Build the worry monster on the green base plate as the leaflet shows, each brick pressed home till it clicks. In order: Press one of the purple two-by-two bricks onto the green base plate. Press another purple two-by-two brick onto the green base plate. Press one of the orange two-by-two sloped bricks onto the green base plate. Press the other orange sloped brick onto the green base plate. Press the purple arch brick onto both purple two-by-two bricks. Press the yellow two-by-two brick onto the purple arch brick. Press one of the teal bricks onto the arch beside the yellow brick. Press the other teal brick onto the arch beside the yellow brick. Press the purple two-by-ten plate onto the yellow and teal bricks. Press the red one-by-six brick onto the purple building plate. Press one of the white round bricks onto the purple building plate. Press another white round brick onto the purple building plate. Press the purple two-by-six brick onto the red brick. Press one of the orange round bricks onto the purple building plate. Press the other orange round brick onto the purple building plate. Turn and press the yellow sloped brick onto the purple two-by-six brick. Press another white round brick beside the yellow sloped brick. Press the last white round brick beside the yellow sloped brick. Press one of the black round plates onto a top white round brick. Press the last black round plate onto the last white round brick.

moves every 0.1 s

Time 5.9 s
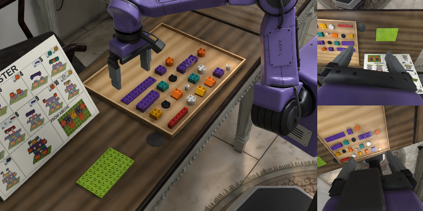C545 R531693572500600500571500571094e615650568 L477692471500600500429500429094e561628470

R500501500 L500501500500500500460
R502501503500501500500 L499505507500502500460
R504501508500502500500 L497511518500504500460
R508501519500504500500 L494521536500509500480
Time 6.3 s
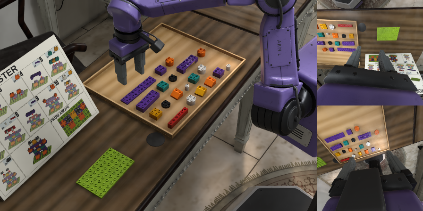C545 R532693572500600500571500570094e615650568 L477693473500600500428500431052e560629470

R512501530500507500500 L492530555500515500500
R518501542500510500500 L493538571500523500500e481511515
R523502551500512500500 L495543582500529500500e475512513
R530501558500514500500 L499545587500534500500e473514512
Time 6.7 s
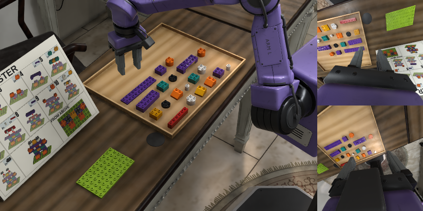C545 R538693587500600500579500561094e619650572 L474706497501600499412500452041e554632475

R535501562500516500500 L505546588501537500500e470516512
R540501563500517500500 L511546586501539501500e474520516
R544501563500517500500 L517546583501541501500e478523520
R547501560500516499500 L522547578501542501500e480525520
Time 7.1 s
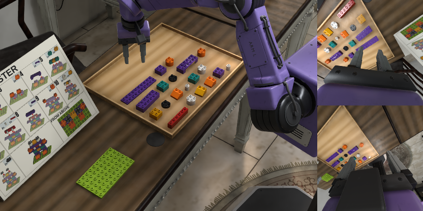C545 R551693608499600500589501545094e628651579 L478721525500600499400500494041e545639481

R548501557500516499500 L526546572501542500500e483526522
R546501550500515499500 L530547566501540500500e486527522
R543501543501514500500 L532546561501538500500e488528522
R537501534501511500500 L534546554501534500500e491528521
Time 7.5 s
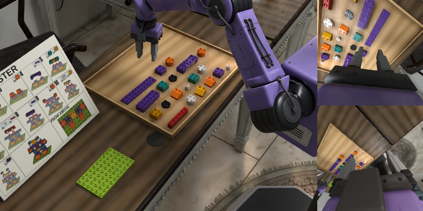C545 R564693623500600500595500531094e637652583 L486734544500600499406501534041e540649489

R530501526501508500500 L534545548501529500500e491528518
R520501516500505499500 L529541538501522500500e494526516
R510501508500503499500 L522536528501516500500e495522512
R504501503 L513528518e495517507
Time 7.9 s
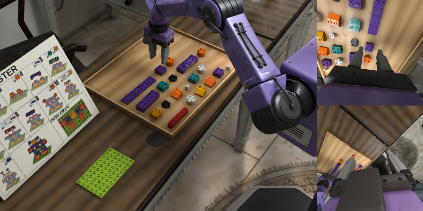C545 R572693630500600500597500523094e642652585 L496749559500600499420501560041e537658495

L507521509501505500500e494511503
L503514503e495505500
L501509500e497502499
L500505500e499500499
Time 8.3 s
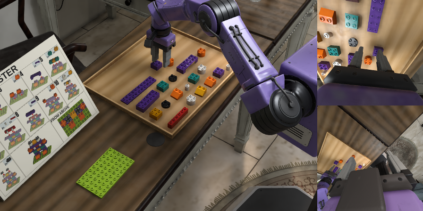C545 R573693630500600500597500523094e642652585 L498754560500600500422500563041e535661496

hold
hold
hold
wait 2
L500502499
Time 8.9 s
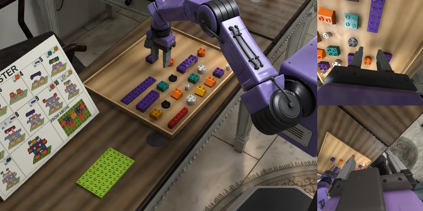C545 R573693630500600500597500523094e642652585 L498754561500600500422500563041e535662496

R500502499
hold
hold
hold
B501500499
